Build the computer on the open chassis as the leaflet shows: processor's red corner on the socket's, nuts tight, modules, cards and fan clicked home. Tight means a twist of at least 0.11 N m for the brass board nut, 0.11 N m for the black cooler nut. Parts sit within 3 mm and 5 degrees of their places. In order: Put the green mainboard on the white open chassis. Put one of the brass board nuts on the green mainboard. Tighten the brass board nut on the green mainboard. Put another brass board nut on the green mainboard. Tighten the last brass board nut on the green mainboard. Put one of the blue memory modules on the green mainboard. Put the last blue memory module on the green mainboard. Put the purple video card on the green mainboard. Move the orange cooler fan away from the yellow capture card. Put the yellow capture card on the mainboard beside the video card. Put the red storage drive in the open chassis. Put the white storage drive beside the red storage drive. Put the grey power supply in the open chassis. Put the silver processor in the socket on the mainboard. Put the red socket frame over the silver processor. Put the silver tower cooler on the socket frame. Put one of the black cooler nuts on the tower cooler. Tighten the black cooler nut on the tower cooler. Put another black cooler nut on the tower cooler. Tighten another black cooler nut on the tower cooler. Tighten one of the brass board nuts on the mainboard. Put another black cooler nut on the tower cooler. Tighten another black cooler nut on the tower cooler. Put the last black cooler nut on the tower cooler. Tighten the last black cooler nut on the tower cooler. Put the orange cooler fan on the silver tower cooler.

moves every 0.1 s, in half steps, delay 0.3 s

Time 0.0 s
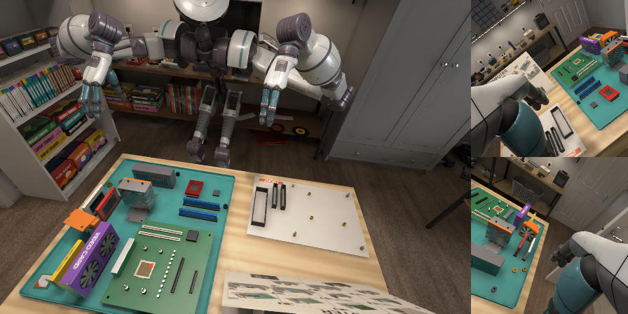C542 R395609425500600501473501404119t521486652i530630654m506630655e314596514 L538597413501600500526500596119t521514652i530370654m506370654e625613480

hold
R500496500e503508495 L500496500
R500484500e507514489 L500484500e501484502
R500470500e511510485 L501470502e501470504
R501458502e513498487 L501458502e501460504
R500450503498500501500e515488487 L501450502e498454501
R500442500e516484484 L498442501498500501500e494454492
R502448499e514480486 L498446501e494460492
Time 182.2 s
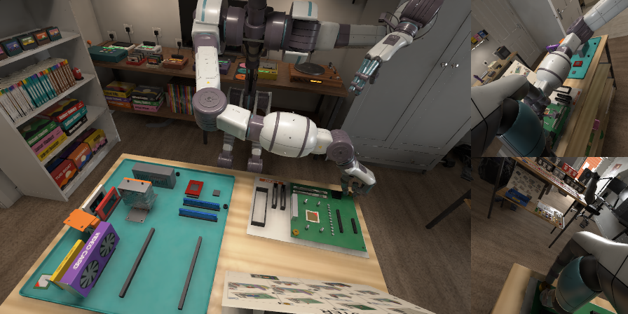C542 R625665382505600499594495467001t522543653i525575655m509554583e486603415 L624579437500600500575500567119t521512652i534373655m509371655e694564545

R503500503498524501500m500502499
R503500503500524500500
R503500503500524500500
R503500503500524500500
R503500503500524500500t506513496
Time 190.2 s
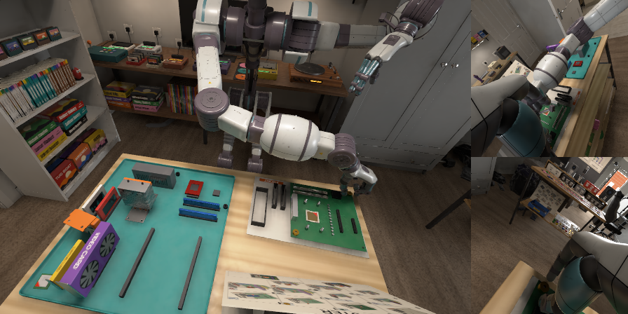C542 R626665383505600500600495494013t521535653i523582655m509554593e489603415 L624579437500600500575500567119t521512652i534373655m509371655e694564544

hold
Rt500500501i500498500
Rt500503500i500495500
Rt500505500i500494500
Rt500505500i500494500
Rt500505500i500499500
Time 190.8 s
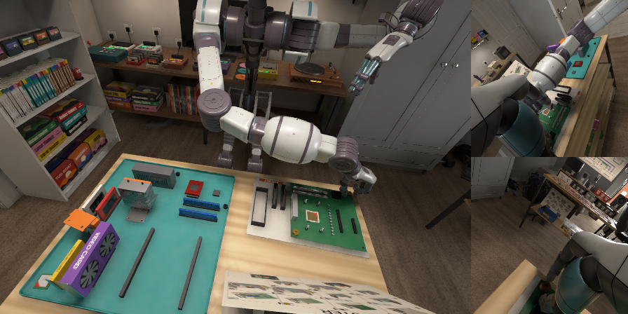C542 R626665383505600501600495504012t521535653i523581655m509554593e491603416 L624579437500600500575500567119t521512652i534373655m509371655e694564545

Rt500505500
Rt500505500
Rt500506500
Rt500506500
Rt501504498i501493498m500500499
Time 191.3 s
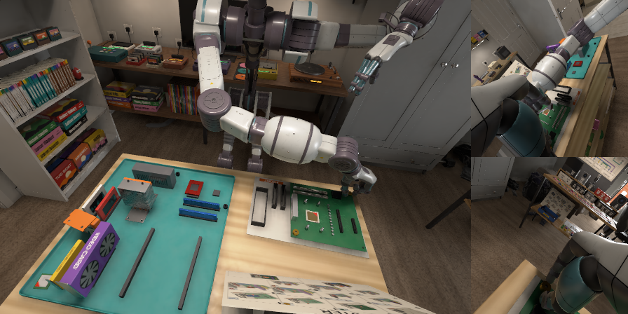C542 R626665383505600501600495504006t521540654i523578656m509554593e491603416 L624579437500600500575500567119t521512652i534373655m509371655e694564545

Rt501508497i502488497m500500497
Rt502513495i503483495m500499496
Rm500500496
Rm500500496
R500502503m500500496
R501502504500508500500m500500496
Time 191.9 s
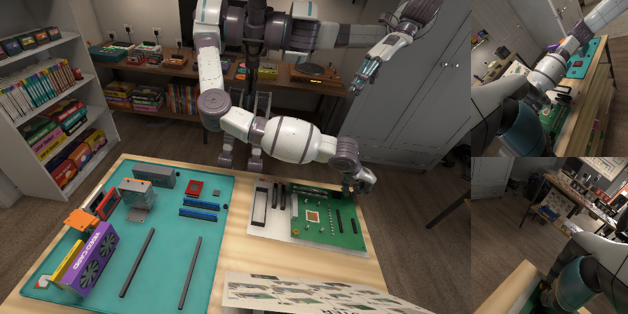C542 R626665383505600501600495504002t521543653i524576655m509554591e491604416 L624579437500600500575500567119t521512652i534373655m509371655e694564545

R501502504500518500500
R500502503500522500500m500500496
R500502503500524500500
R500502503499524498500m500500496
R500502503499524498500
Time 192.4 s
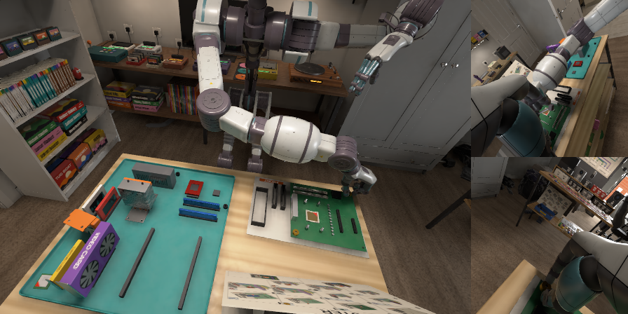C542 R626665383505600500600495498002t520543653i524576655m509554585e490603416 L624579437500600500575500567119t521512652i534373655m509371655e694564545

R498502501500526500500e489494496
R498502501500526500500t506513496m500501498
R498502501500524500500
R498502501500524500500
R498502501500526500500
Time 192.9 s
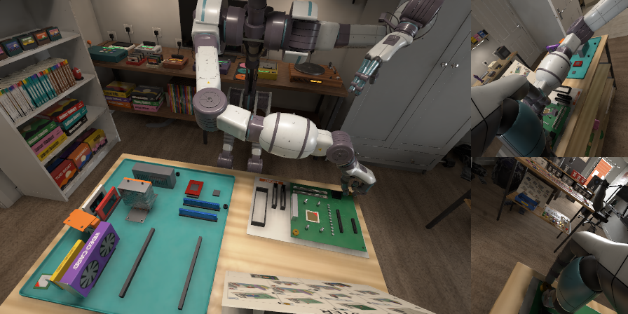C542 R626665383505600499597495476001t518543653i524576655m509554580e487602415 L624579437500600500575500567119t521512652i534373655m509371655e694564545

R500502503500526500500
R502502506499524498500
R502502506499524498500
R502502506500524500500e508508504
R504502505500524500500t507511497m500501500
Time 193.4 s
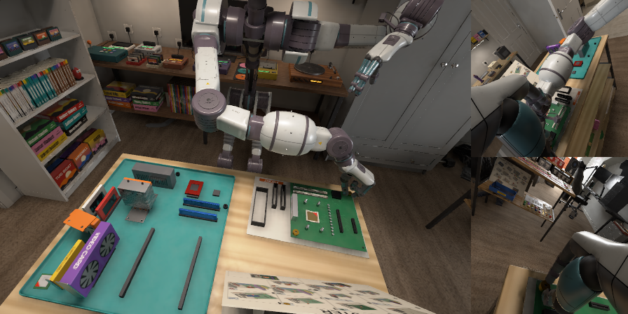C542 R625666383504600498589495455000t520545652i524575655m509555579e486604415 L624579436500600500575500567119t521512652i534373655m509371655e694564544

R504500505500524500500
R502502506500526500500
R504502505498526501500
R504500505498524501500t509512497i501488496
R504500505499524498500
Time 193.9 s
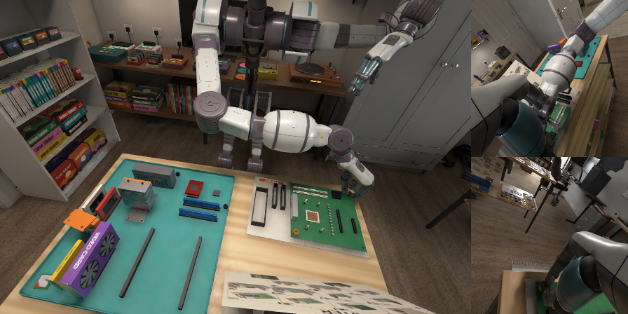C542 R625666383504600498577495436000t518545652i524574655m509556579e488607417 L624579437500600500575500567119t521512652i534373655m509371655e694564544

R505500506499526498500e516508507
R506502508500526500500e521506506
R508500506500524500500e524506506
R508500506499516498500
R511500507499508498500
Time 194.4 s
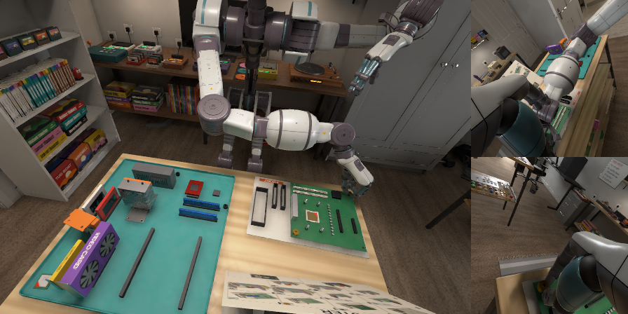C542 R624666382503600496560495420000t519546652i524573654m509556579e491610419 L624579436500600500575500567119t521512652i534373655m509371655e694564544

Rt510510497i501491497
hold
hold
R503500500500500500500
hold
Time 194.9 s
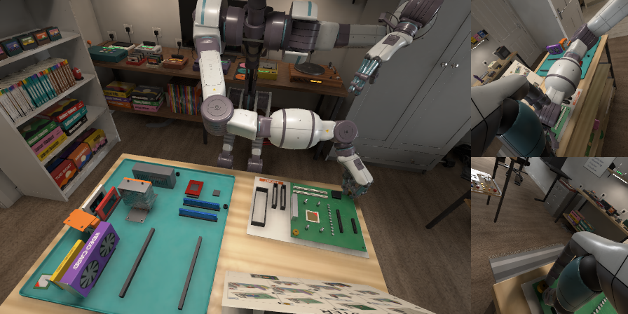C542 R624666382502600496550495414000t518546652i524572654m509556579e494611419 L623579437500600500575500567119t521512652i534373655m509371655e694564544

hold
Ri501493498
hold
Rt504505499i500497499
Rt499500500i500500499
Rt500499500i500501500
hold
Rt502499500i500501500
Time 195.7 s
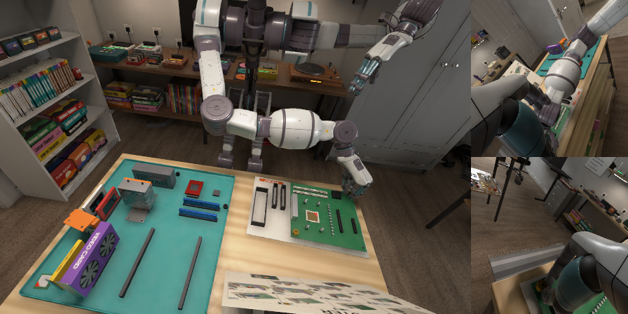C542 R623666382502600496550496414000t521547652i524571654m509556579e493611419 L624579437500600500575500567119t521512652i534373655m509371655e694564545

Rt503499500
Rt503494500i499505500m500500501
Rt504489501i499509501m500501504
Rt505487502m500498508
Rt504489502i499504501m500498510
R500502500t502492501m500499506
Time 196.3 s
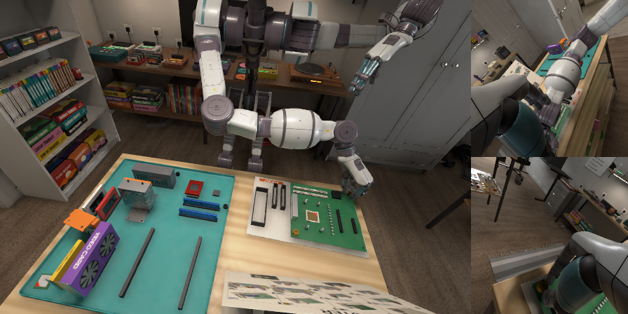C542 R624666382502600496550496414001t518544652i524574654m509556579e494611419 L624579437500600500575500567119t521512652i534373655m509371655e694564545

Rt501494501m500501504
R501502502500498500500m500500503
R505500503499492498500i500501500m500500503
R507500505499482498500t500498501
R504498502500472500500t499500500m500500502
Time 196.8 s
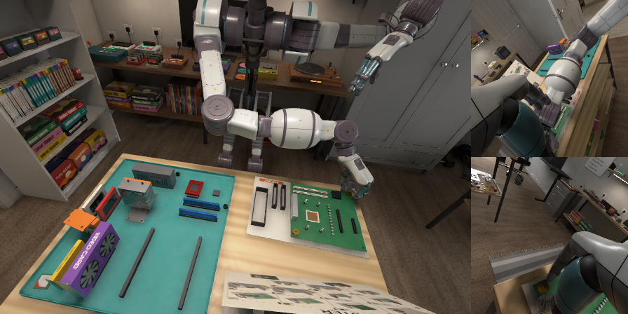C542 R624665383502600496550496414016t523532653i523581655m509555589e494611419 L624579437500600500575500567119t521512652i534373655m509371655e694564545

R502496499500466500500t499504500
R499498498502464499500t499505499
R499500498502464499500e477480488
R499500498502462499500
R500500500502462499500t499501500
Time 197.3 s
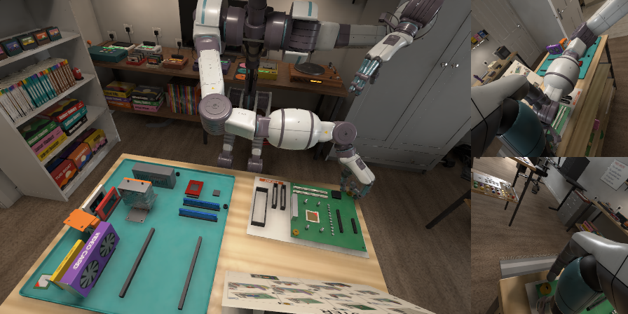C542 R626665383503600496566495425018t522530654i523582655m509554592e491609418 L624579437500600500575500567119t521512652i534373655m509371655e694564545

R500500500502464499500
R500500497502464499500
R499502498502464499500
R499502498502464499500e501484494
R499504498500464500500
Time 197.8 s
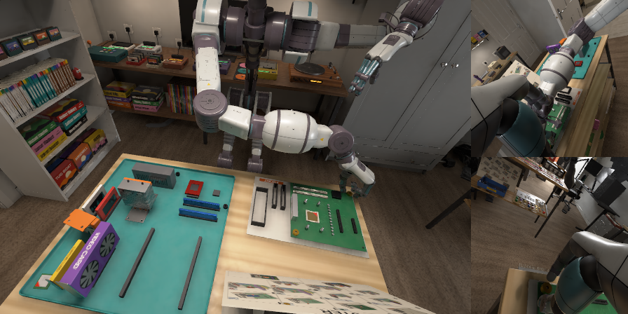C542 R626665384504600498587496452014t522534653i523582655m509554593e487604416 L624579437500600500575500567119t521512652i534373655m509371655e694564545

R499504496499472498500
R499504498502486499500
R499504498502496499500
Rt498498500
Rt498498500
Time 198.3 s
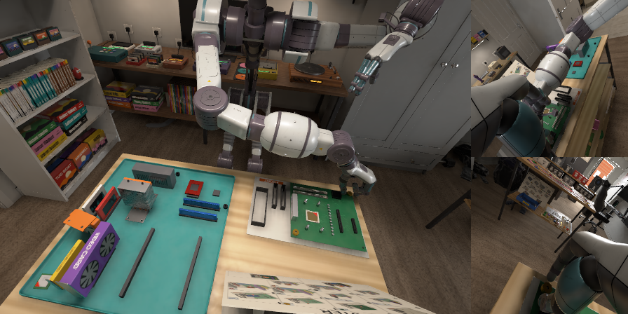C542 R626665383505600499598495481013t522535653i523582655m509554593e488601414 L624579437500600500575500567119t521512652i534373655m509371655e694564545

Rt499502500i500496500
Rt500504500i501494500
Ri501494500
Rt500504500i501494500
R499504498t499504500i500494500
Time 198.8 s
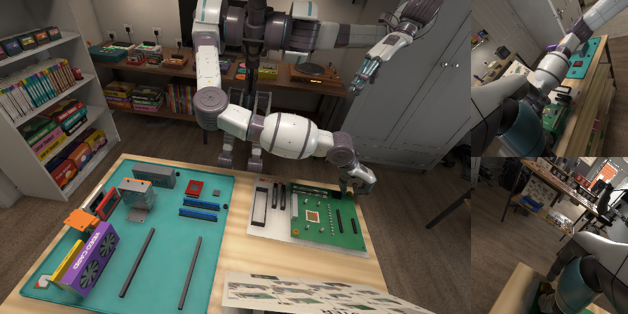C542 R626665384505600499598495483012t522535653i523581655m509554593e488601415 L624579437500600500575500567119t521512652i534373655m509371655e694564545

Rt499504500i500499499
Rt500504500i500500499
Rt500502499i501494498
Rt501506498i502488498m500500497
Rt501510497i503484496m500499496
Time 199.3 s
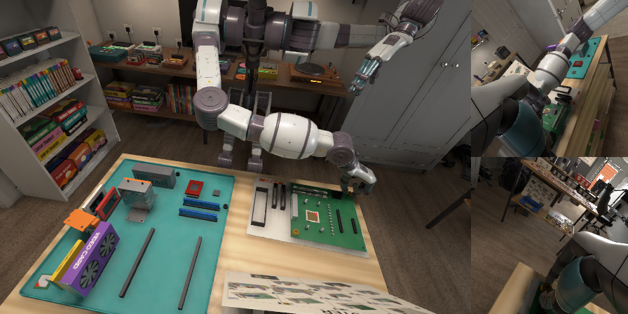C542 R626665383505600499598495483005t521540653i524576655m509554593e488601415 L624579437500600500575500567119t521512652i534373655m509371655e694564545

hold
Rt501511497i502486496m500500496
R497504500500506500500m500500496
R497504500500516500500m500500496
R496502498500522500500m500500496e492494496
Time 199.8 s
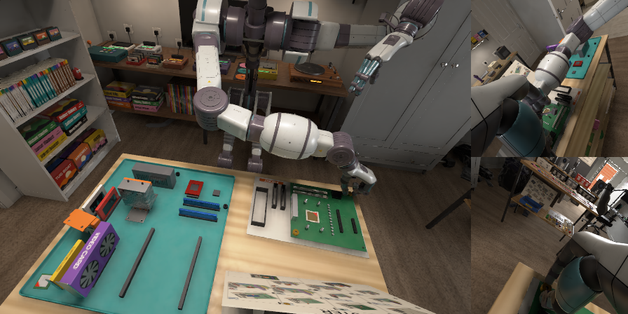C542 R626665383505600499598495483003t522540653i525574655m509554589e488601415 L624579437500600500575500567119t521512652i534373655m509371655e694564545

R496502498500524500500
R496504498500524500500m500500496
R497504500500524500500
R496502498498522501500t504511497m500501497
R496502498498516501500
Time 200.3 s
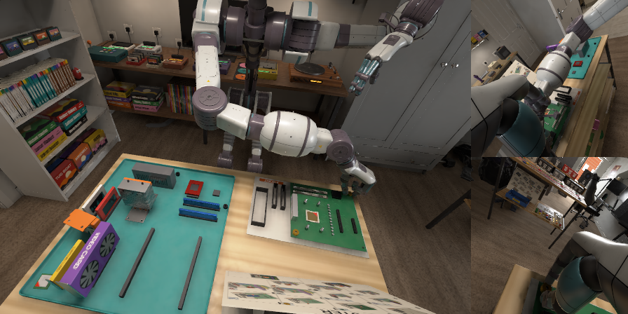C542 R626665383505600499594494466003t520541653i524574656m509554583e486601414 L624579437500600500575500567119t521512652i534373655m509371655e694564545

R496504498500512500500
R497502500501510502500t505510497m500501498
R497502500501508502500
R498502501500508500500
R498502501500512500500
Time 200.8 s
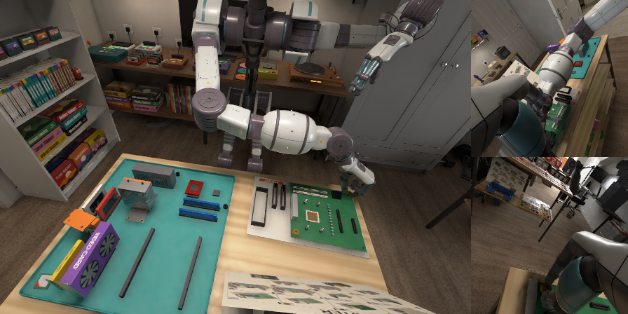C542 R626665383505600498589494454003t520541653i524575656m509555580e486603415 L624579437500600500575500567119t521512652i534373655m509371655e694564545

R500502503500518500500e504504502
R500502503498524501500
R501502504498526501500
R501502504500524500500
R500502503500524500500
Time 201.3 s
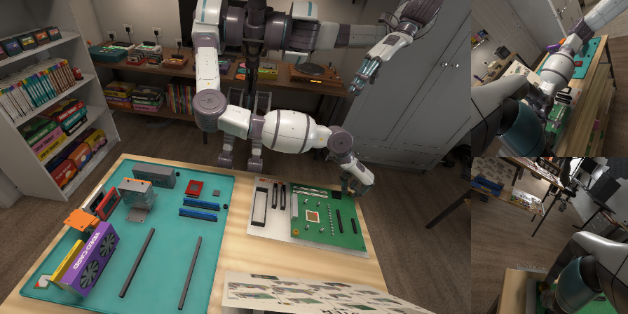C542 R625666383504600497581495442003t521542652i524574656m509556578e487604416 L624579437500600500575500567119t521512652i534373655m509371655e694564544

R500502503500522500500t506509498
R503502503500516500500
R503502503500510500500
R503502503498508501500
R500500500500498500500
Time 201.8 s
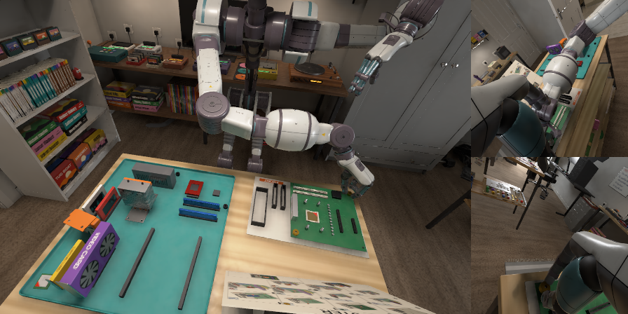C542 R625666383504600497569495428003t519542652i524574656m509556578e489607417 L624579437500600500575500567119t521512652i534373655m509371655e694564544

Rt507510498i501488496
hold
hold
hold
Rt504507499i501492498
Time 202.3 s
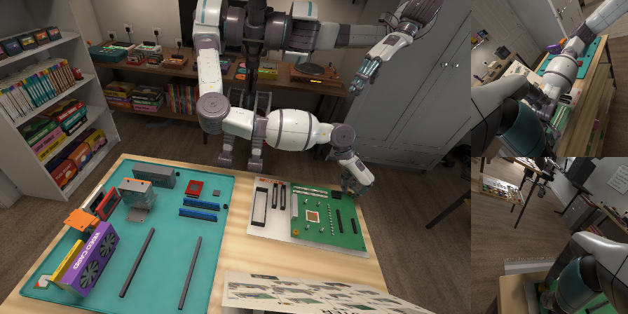C542 R625665383503600497568496427003t520541653i524573655m509556578e490608417 L624579437500600500575500567119t521512652i534373655m509371655e694564545

Rt501502500i500498500
Rt500499500i500501500
hold
Rt500499499i500500499
Rt501498500i500501500
Rt501496500i499503500
Rt502492500i499509499m500499505
Rt502491500i499507499
Rt502491501i500504500m500499510
Rt501496501m500501506
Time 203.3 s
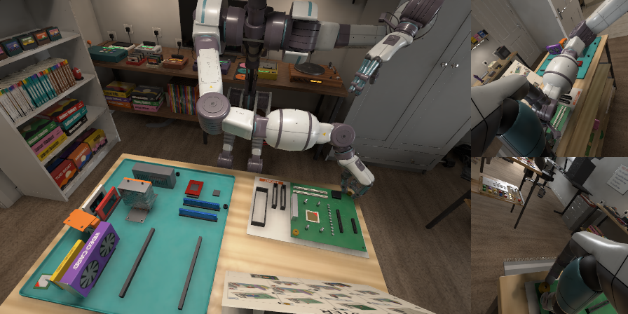C542 R625665383504600497568495427007t520539652i524576656m509556578e490608417 L624579437500600500575500567119t521512652i534373655m509371655e694564545

R503500503500494500500i500499500m500500504
R502500506497490500500m499500503
Rm499500503
R500500500500498500500
Rt500501500m500500503
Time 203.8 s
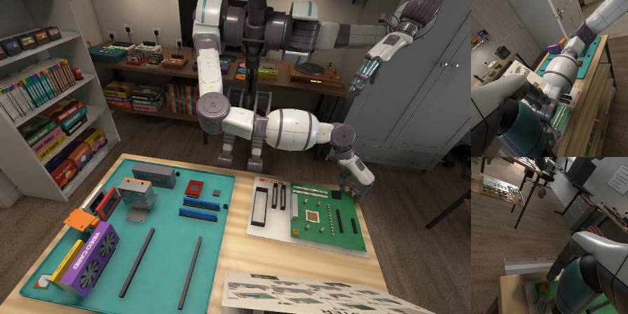C542 R625665383503600497569495428019t522530653i523582655m509555588e490607417 L624579437500600500575500567119t521512652i534373655m509371655e694564545

R500500500
R500498500t500503500
R500490500m500500501
R500482500t500503500
R500480500
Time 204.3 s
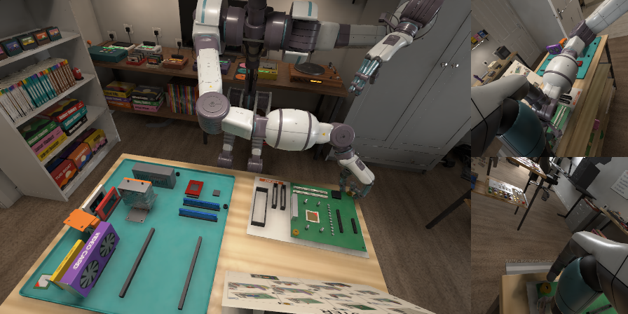C542 R626665383504600496572495430017t522530653i523582655m508554592e489607417 L624579437500600500575500567119t521512652i534373655m509371655e694564545

R500486500t499502500
R500492500
R500498500
hold
hold
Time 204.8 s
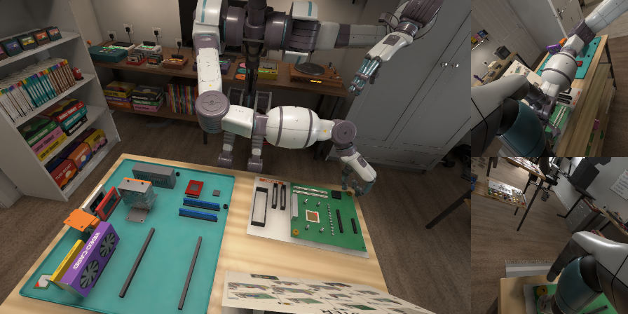C542 R626662383504600496571495430014t522534653i523582655m508554593e489606416 L624579437500600500575500567119t521512652i534373655m509371655e694564545

Rt500499500i500501500
Rt500493501i500510502m500500508
Rt500477503i503525503m499507530
Rt500462501i506536501m498536554
Rt500460497i506535497m499563551
Rt500472495i507524496m503562531
Ri506512497m501545509
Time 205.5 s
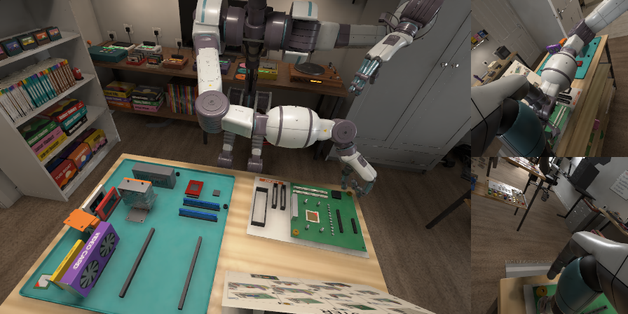C542 R626661383504600496571495430026t521527655i523592657m508554603e489606416 L624579437500600500575500567119t521512652i534373655m509371655e694564545

Ri504505499m502522501
Rm500510500
hold
hold
hold
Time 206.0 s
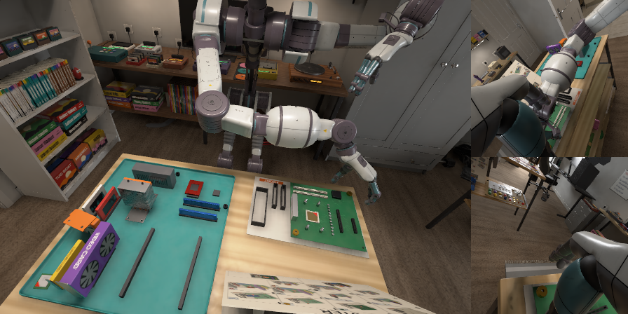C542 R626661383504600496571495430119t521486651i533629654m509629655e489606416 L624579437500600500575500567119t521512652i534373655m509371655e694564545

R494486499t500508502i500496501m500498500
R485470497500502500500t500512502i500492501m500495500e487480490
R462460492500508500500t500514502i500490501m500491500e466478487
R436460486503512500500t500513501i500490500m500490500e446484488
R413470484503516500500t500511500i500490500m500489500e427492493
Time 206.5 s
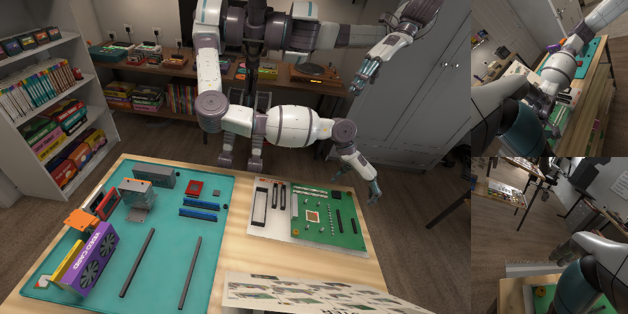C542 R625659383504600496571495430119t521489652i533627654m509629655e489605416 L624579437500600500575500567119t521512652i534373655m509371655e694564545

R400478480501518502500t500510500i500490500m500489500e417494497
R394490479501520502500t500510500i500489500m500489500e413498502
R394496479503522500500t500510500i500489500m500489500e413502505
R395498478503522500500t500509500i500489500m500489500e416502508
R393502478503520503500t500508500i500490500m500489500e417502512
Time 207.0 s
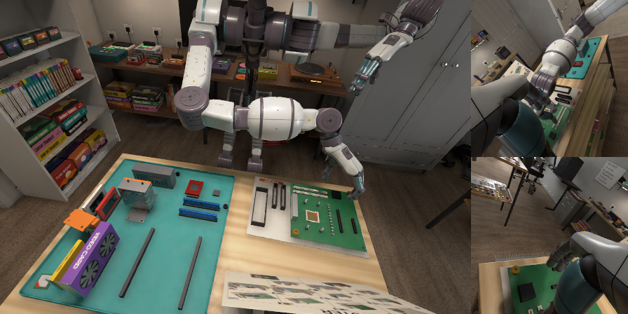C542 R601651379503600496560495420080t521510654i533609655m509612655e468602414 L624579437500600500575500567119t521512652i534373655m509371655e694564545

R393500478503520503500t500508500i500490500m500488500e419498515
R393500478501520502500t500508500i500489500m500488500e419498518
R394502479501522502500t500509500i500489500m500488500e421498521
R394502479501522502500t500509500i500488500m500489500e424496524
R395500478501520502500t500510500i500494500m500489500e425496526
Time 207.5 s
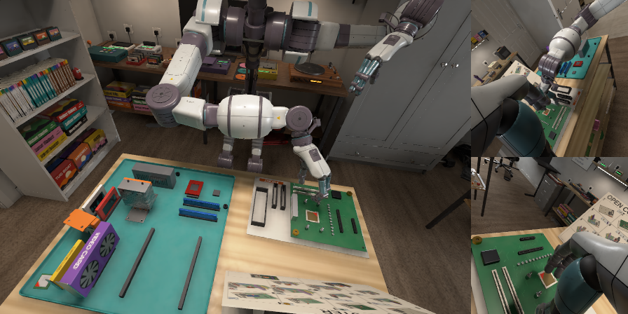C542 R575651374503600497545496411054t521521654i533594655m509596655e449602417 L624579437500600500575500567119t521512652i534373655m509371655e694564545

R394502479501520502500t500510500i500494500m500494500e427496528
R394502479503522503500t500505500i500496500m500495500e429494531
R393500478501522502500t500501500i500498500m500499500e430492532
R394500476501520502500t500504499i500496499m500496499e432492534
R394502479501520502500t500502500i500499500m500499500e436492535
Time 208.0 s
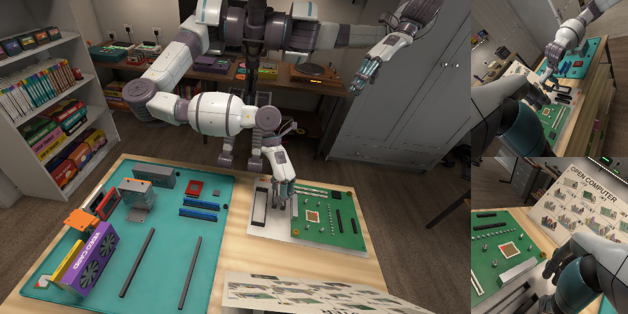C542 R547651368502600498526497404026t521535654i533581655m509581655e428602424 L624579437500600500575500567119t521512652i534373655m509371655e694564545

R395498478501520502500i500499500m500499500e439488536
R394502479501522502500e440490537
R394502479501522502500e444490539
R394502479501520502500e447490539
R395506478501520502500e450490540
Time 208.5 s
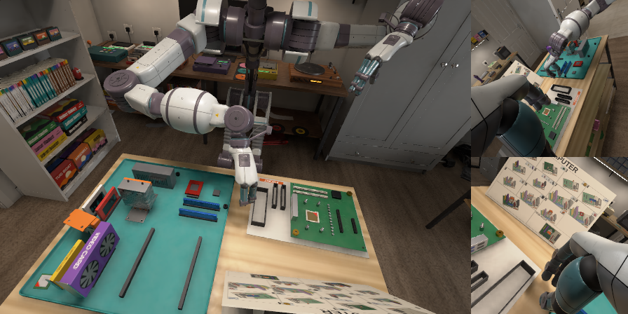C542 R518651362501600498507498400020t521538654i533578655m509578655e409600434 L624579437500600500575500567119t521512652i534373655m509371655e694564545

R400516480501520502500e456494537
R412518482501518502500e464498532
R429526487501514502500e473504527
R457526492500508500500e484506518
R481524495498504501500
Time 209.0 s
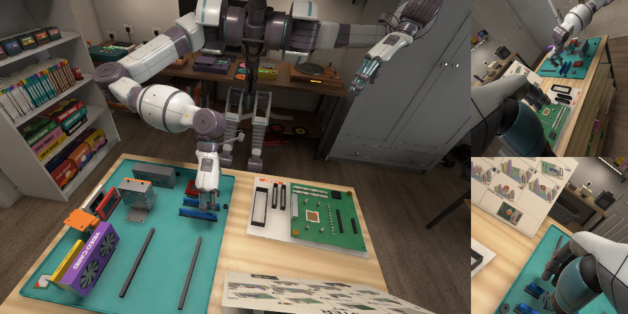C542 R488654356500600500486500401020t521538654i533578655m509578655e393598446 L624579437500600500575500567119t521512652i534373655m509371655e694564545

R493516498
hold
R500500500500500500500
hold
R500500500
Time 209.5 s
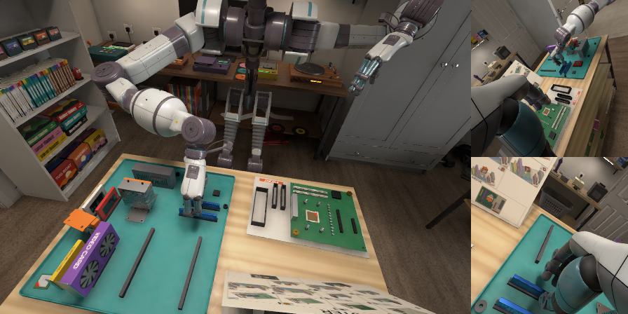C542 R481659355500600499482499402020t521538654i533578655m509578655e391599449 L624579437500600500575500567119t521512652i534373655m509371655e694564544

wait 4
R500516497
R498530494
R499536496
R502528499
R500516500
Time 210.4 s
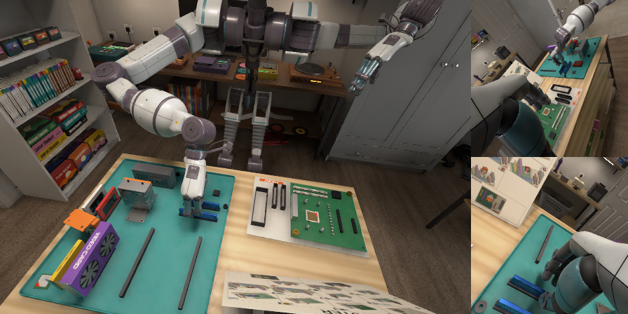C542 R482660354500600499482499402020t521538654i533578655m509578655e391600449 L624579437500600500575500567119t521512652i534373655m509371655e694564544

hold
hold
hold
Rt500503500i500497500m500498500
R500502500t500506500i500494500m500495500
